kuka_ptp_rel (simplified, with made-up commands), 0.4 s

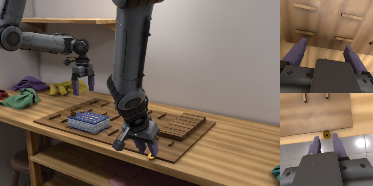R joints 0 65 -79 104 16 -21 49, 227 -295 42, 44 25 -86, 49 -87 0, 32. L joints -25 -5 24 111 -52 -82 -35, 242 311 91, 0 0 -100, -89 -45 0, 94. Torso joints 699. Base. Camera -214 -990 452, 49 83 -27, 86 -51 0

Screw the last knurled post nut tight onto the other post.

R: PTP_REL {A1 3.00, A2 -1.59, A3 -0.52, A4 -5.03, A5 -5.51, A6 6.87, A7 -4.48}
L: PTP_REL {A1 -0.07, A2 0.09, A3 -0.02, A4 -0.05, A5 0.03, A6 0.09, A7 0.02}
